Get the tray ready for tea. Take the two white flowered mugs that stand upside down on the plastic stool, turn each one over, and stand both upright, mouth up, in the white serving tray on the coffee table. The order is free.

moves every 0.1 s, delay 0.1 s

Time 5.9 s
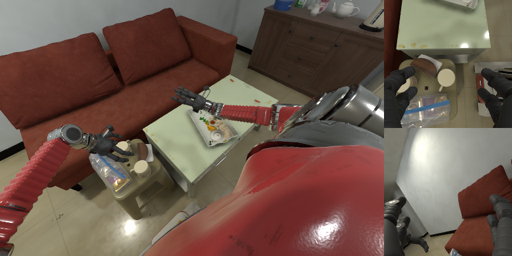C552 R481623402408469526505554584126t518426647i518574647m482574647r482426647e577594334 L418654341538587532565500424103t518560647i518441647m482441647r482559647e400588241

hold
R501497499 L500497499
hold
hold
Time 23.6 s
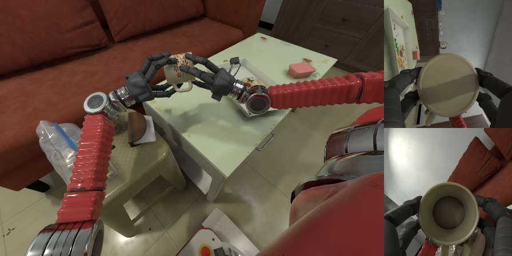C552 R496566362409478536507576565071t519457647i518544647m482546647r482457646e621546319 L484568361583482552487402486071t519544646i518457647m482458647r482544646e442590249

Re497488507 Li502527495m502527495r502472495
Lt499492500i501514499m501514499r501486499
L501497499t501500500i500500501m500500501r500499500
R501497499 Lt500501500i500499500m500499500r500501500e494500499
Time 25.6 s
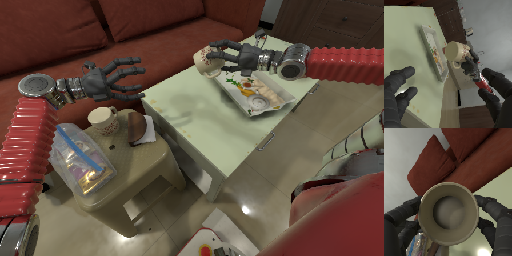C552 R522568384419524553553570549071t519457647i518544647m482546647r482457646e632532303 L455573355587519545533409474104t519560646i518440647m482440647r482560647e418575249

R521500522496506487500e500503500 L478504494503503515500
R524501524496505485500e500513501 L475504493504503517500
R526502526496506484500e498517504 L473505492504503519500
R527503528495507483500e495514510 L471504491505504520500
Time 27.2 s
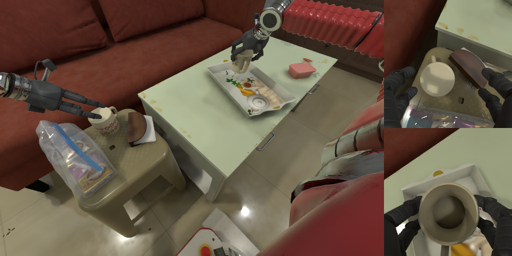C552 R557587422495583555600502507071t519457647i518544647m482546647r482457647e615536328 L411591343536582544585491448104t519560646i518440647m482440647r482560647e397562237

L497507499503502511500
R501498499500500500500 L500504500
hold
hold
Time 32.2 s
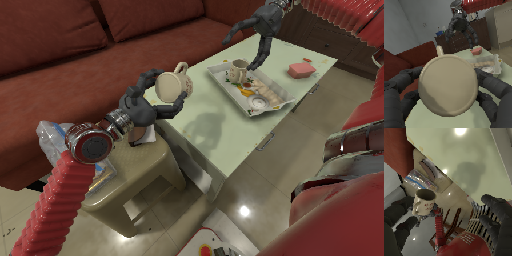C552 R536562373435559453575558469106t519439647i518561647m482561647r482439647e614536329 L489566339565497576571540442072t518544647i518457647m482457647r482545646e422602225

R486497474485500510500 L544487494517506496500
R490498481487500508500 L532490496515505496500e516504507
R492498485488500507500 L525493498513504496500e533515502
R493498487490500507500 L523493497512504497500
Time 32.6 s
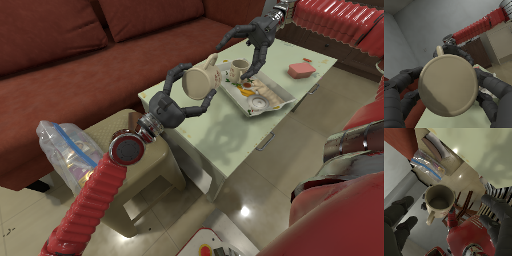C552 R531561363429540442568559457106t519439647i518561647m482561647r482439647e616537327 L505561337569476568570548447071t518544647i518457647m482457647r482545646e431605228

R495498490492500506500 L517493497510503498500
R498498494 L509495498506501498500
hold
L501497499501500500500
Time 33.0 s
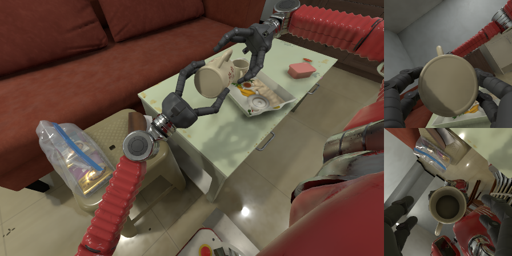C552 R529560359427530439565559452106t519439647i518561647m482561647r482439647e616538326 L511560336570466563570551450071t518544647i518457647m482457647r482545646e443609227

hold
hold
R492500492t499504500i500498500m500498500r500502500
R483502483499501501500t499507500i500495500m500495500r500505500
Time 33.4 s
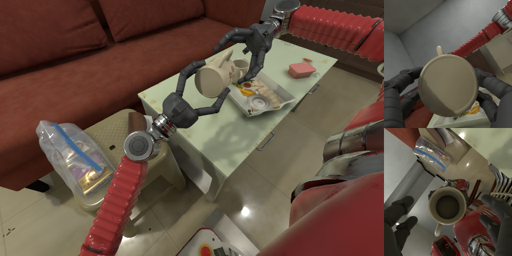C552 R529560359427530439565559452106t519439647i518561647m482561647r482439647e616538326 L511559336570466563570552450071t518544647i518457647m482457647r482545646e443609228

R479500476t500506500
R480498473t500503500i500495500m500495500r500505500
R484496476500501500500i500495500m500495500r500505500
R489496483t500501500i500495500m500495500r500505500
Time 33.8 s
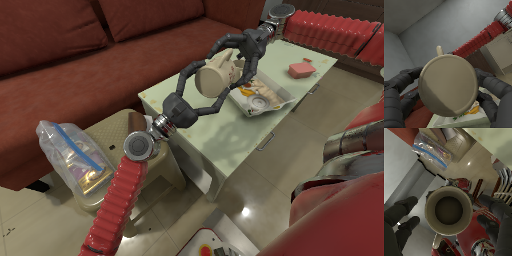C552 R520561350426529439564559451094t518445647i518555647m482555647r482445647e618539324 L511559336570466563569552450071t518544647i518457647m482457647r482545646e443609228

R495497491t500502500i500495500m500495500r500505500
Rt500503500i500495500m500495500r500505500
Rt500503500i500495500m500495500r500505500
Rt500504500i500495500m500495500r500505500
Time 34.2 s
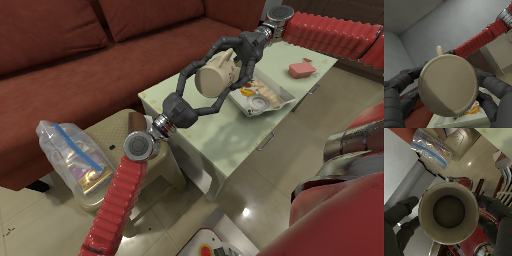C552 R518560347426529440563559450085t518448647i518549647m482549647r482451647e619539323 L511559336570466563569552450071t518544647i518457647m482457647r482545646e442609228

Rt500504500i500495500m500495500r500505500
Rt500504500i500499500m500495500r500505500
Rt500504500i500501500m500499500r500501500
Rt500504500i500501500m500501500r500499500
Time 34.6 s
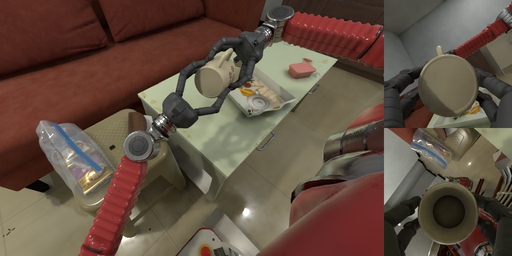C552 R518560347426529440563559450078t518453647i518547647m482546647r482454647e619539323 L511559336570466563570552450071t518544647i518457647m482457647r482545646e443609228

Rt500503500r500499500
Rt500504500r500501500
Rt500505500i500490500m500489500r500510500
Rt500511499i500479498m500479498r500520498 L500498500
Rt500517498i500470496m500470496r500528496
Ri500473496
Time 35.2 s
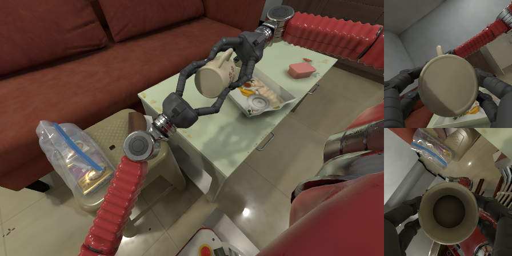C552 R518560347426529440563559450072t518456647i518545647m482544647r482456647e619539323 L511559336570466563570552450071t518544647i518457647m482457647r482545646e443609228

R500498499t500517498m500473496 Lt500488499i500520498m500519498r500479498
R500497499 Lt500496500i500507500m500507500r500493500
Lt500501500i500499500m500499500r500501500
R500497499 L501497499
R500496500 L501497499t500501500
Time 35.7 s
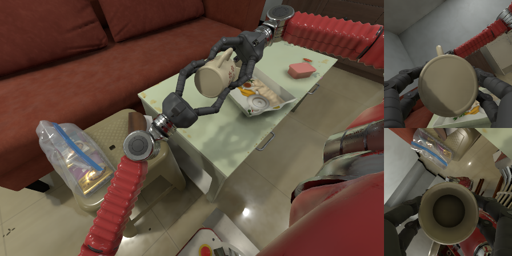C552 R518560347426529440563559450072t519457646i518545647m482544647r482457647e619539323 L511559336570466563570552450075t518546647i518455647m482455647r482547646e443609228

L501496499i500499500m500499500r500501500
R501497500 L500496499t500503500i500498500m500498500r500503500
R504497503 L497497494t500506500i500493500m500493500r500507500
R507497507501500499500 L493497489t500509500i500491500m500489500r500509500
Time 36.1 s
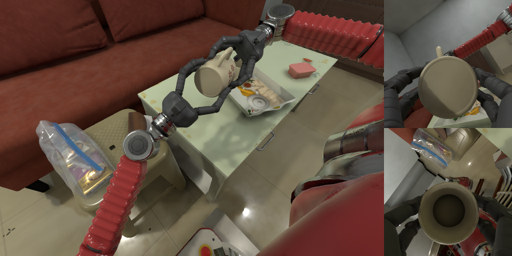C552 R519559347426529440563559450072t519457646i518545647m482544647r482457647e619539323 L510558335570466563570552450081t518549647i518452647m482452647r482550647e441609227

R512498511504500497500 L488498484497499501500t500510500i500489500m500489500r500510500
R516497514507501495500e502496500 L484498481495499502500t500508500i500491500m500492500r500508500
R518496515509502493500 L483498481493498502500r500504500
R518496514509502492500 L486498483492498502500e466489490
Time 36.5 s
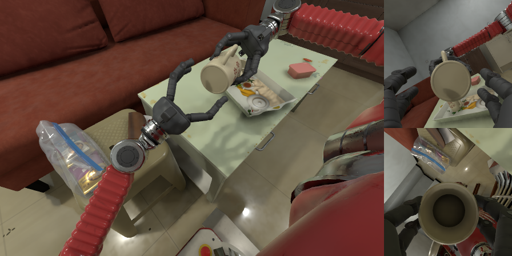C552 R524559353427539444567559455072t519457646i518545647m482544647r482457647e619539323 L504559329570472566569550448103t518559647i518441647m482441647r482560647e428606223

R517497513510501492500 L487498485490498502500
R520497515512501491500 L485499485488497503500
R523496517514502489500 L481500483486496504500
R525497518515503488500 L478502483485495504500
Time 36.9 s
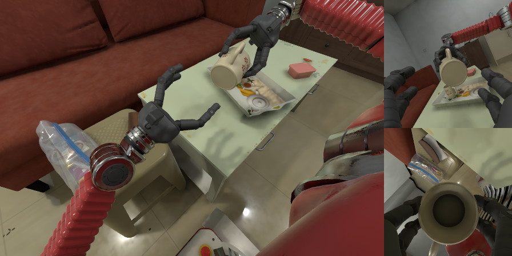C552 R532559359433557453574556463072t519457646i518545647m482544647r482457647e620539322 L498559322568486572570544443104t518560647i518440647m482441647r482560647e425608217

R525498518516503487500 L477503484485495504500
R525499518515502487500 L477503485485496504500
R525500518515502487500 L477504485484496504500e481492494
R525501518515502488500 L477504485484495504500e477489495
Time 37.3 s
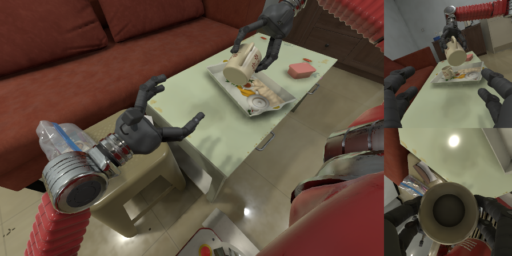C552 R543560368444577470582549472072t519457646i518545647m482544647r482457647e621539321 L488562316563506577571535439104t518560647i518440647m482441647r482560647e422608212

R525502517516502488500 L478504486485495504500
R526503517516502487500 L477504487485496504500
R524504516515502488500 L477505487485496504500
R524506516515502488500e506500493 L476505487485496504500
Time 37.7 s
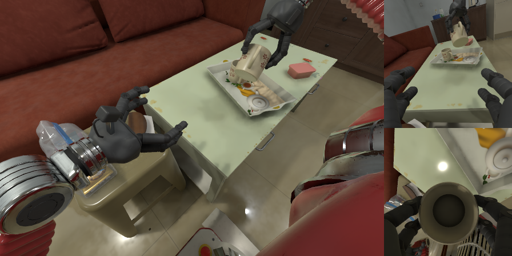C552 R553563376458590490589540479072t519457646i518545647m482544647r482457647e622540319 L478565311557526578573526437104t518560647i518440647m482441647r482560647e413603211

R524508516516503487500e507500492 L476506488485496504500
R523511515516503487500e507502490 L477506489485496504500
R522514515516502487500e507504489 L477506489485496504500
R520516513515502488500 L477505489485496504500
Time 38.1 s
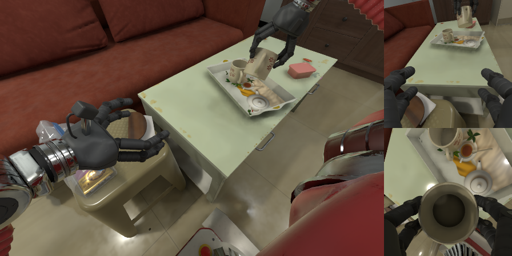C552 R563568383475596512595527483072t519457646i518545647m482544647r482457647e625541315 L468568306551545573576517437104t518560647i518440647m482441647r482560647e406597212

R518519512516502488500 L476507490484496504500
R515523510515503488500 L476508491484496504500
R513526508515503487500 L477507491485496505500
R509524504516502487500 L479506491485496505500
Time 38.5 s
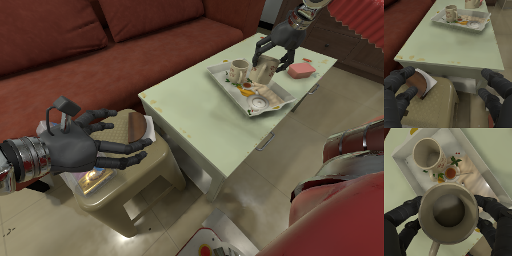C552 R570578388493594534598513484072t519457646i518545647m482544647r482457647e628543309 L458573302544563564579507439104t518560647i518440647m482441647r482560647e399590213

R505522502516502488500 L482505493485496504500
R501516500513502490500 L487503495487496503500
R500511499509501493500e502496496 L491502497490497503500
R500504499505500496500 L496500498
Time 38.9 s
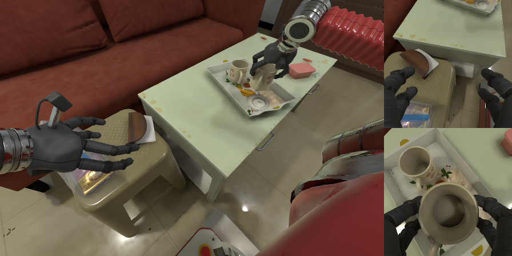C552 R572586389507586550599502483072t519457646i518545647m482544647r482457647e630542306 L452575300537576554582500443104t518560647i518440647m482441647r482560647e396584216

hold
R500497499501500500500 L500498499
L500498499500500500500
hold
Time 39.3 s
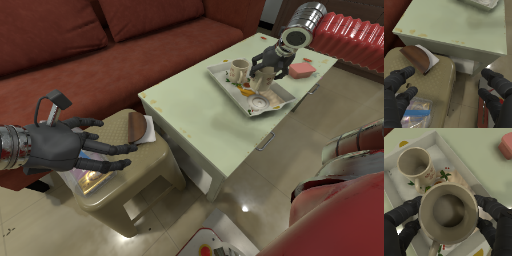C552 R572586389508585552599501484072t519457646i518545647m482544647r482457647e630542306 L452575299537576553582500443104t518560647i518440647m482441647r482560647e396583216

R500499500
R501507499499500500500
R501516499498501500500e499508501 Le500499500
R501523498497501500500
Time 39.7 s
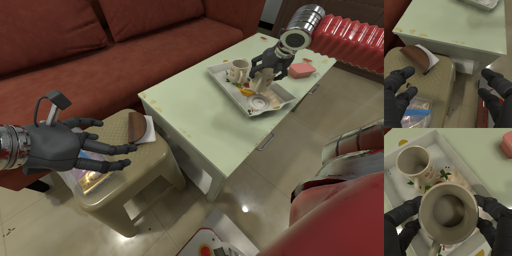C552 R572590389509586551599500483072t519457646i518545647m482544647r482457647e630543306 L452575299537576553582500443104t518560647i518440647m482441647r482560647e396583216

R500525499
R500522499499499500500
R500516499
R500509499
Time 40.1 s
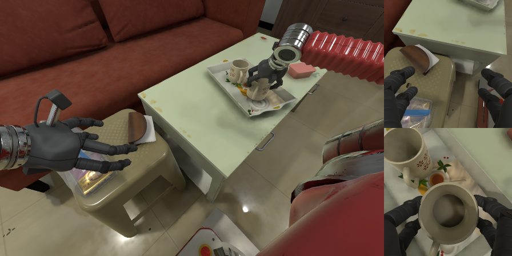C552 R572600389508587549599500483072t519457646i518545647m482544647r482457647e629544306 L452575299537576553582500443104t518560647i518440647m482441647r482560647e396583216

R500505499
hold
hold
Rt500513499i501479498m501478497r501521497
Rt500505500i500492500m500492500r500508500
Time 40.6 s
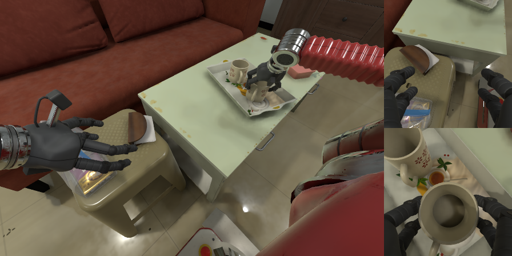C552 R572601389508587549599500484075t519455647i518546647m482546647r482455647e629544306 L451575299537576553582500443104t518560647i518440647m482441647r482560647e396583216

R501499499t500499500i500500501m500501500r500500501
R501498499i500501500r500499500
Rt500499500
R500496500i500500499m500501500r500500499
R500488500t500498500i500502500m500502500r500498500
R500477499t500493500i500506500m500506500r500494500
R500464497t500490500i500510500m500509500r500490500
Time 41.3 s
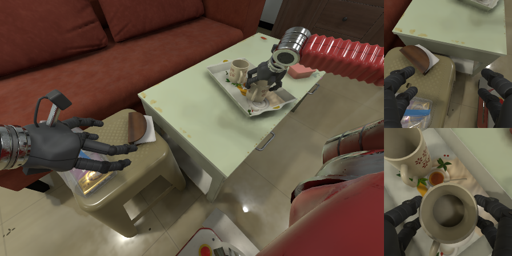C552 R572598389508587549599500484079t519454647i518548647m482548647r482453647e629545306 L451575299537576553582500443104t518560647i518440647m482441647r482560647e396583216

R500455495t500489500i500511500m500511500r500489500e500498501
R499450492t500492500i500508500m500509500r500491500e500497502
R498451489m500505500e499497504
R498452487e497498506
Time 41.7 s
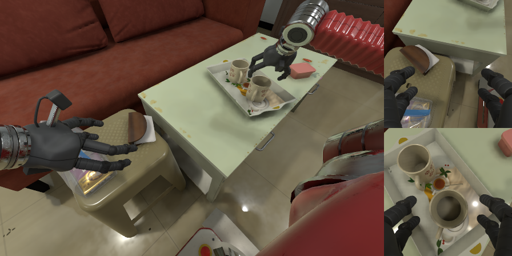C552 R571581386508587549599500484102t519441647i518559647m482559647r482442647e629544307 L451575299537576553582500443104t518560647i518440647m482441647r482560647e395583216

R498454485
R499464487
R499475490
R499487495
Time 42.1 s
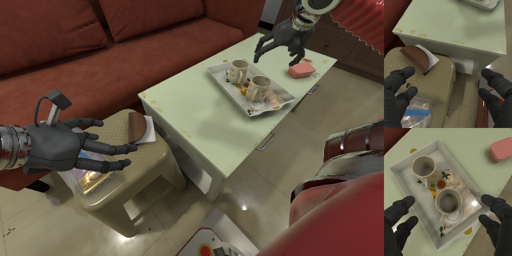C552 R571565381508587549599500484103t519441647i518560647m482560647r482440647e628544309 L451575299537576553582500443104t518560647i518440647m482441647r482560647e396583216

hold
hold
hold
hold
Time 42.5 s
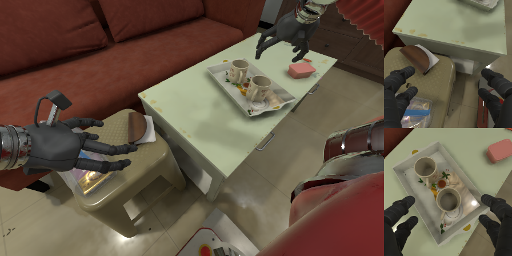C552 R570563380508587549599500484103t519441647i518560647m482560647r482440647e628544309 L451575299537576553582500443104t518560647i518440647m482441647r482560647e396583216

hold
hold
hold
hold
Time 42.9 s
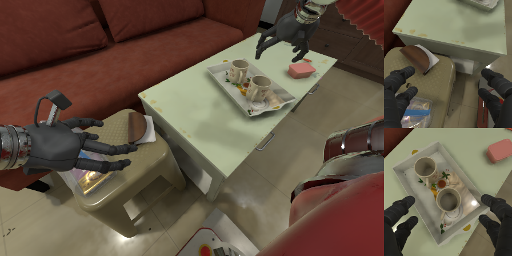C552 R570563380508587549599500484103t519441647i518560647m482560647r482440647e628544309 L451575299537576553582500443104t518560647i518440647m482441647r482560647e395583216

hold
hold
hold
hold
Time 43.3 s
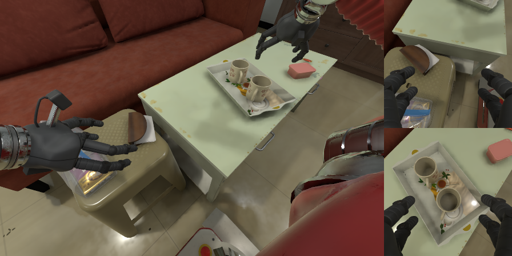C552 R570563380508587549599500484103t519441647i518560647m482560647r482440647e628544309 L451575299537576553582500443104t518560647i518440647m482441647r482560647e395583216

done
